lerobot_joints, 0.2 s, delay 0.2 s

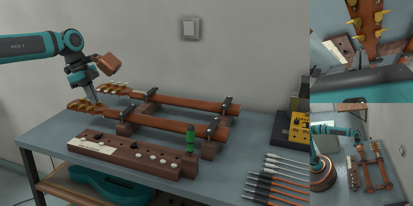R joints 15 7 89 -19 78 81, 711 -248 131, 1 -32 -95, 100 -6 3, 3. Base. Camera -72 -845 555, 83 37 -42, 39 -92 -4
{"j1.pos": 15.1, "j2.pos": 7.2, "j3.pos": 89.5, "j4.pos": -18.5, "j5.pos": 78.2, "j6.pos": 81.4, "grip.pos": 3, "forward.pos": 0.0, "left.pos": 0.0, "turn_left.pos": 0.0}

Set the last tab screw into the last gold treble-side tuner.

{"j1.pos": 14.1, "j2.pos": 8.0, "j3.pos": 90.4, "j4.pos": -18.5, "j5.pos": 76.8, "j6.pos": 82.8, "grip.pos": 0, "forward.pos": -0.2, "left.pos": 0.0, "turn_left.pos": 0.0}
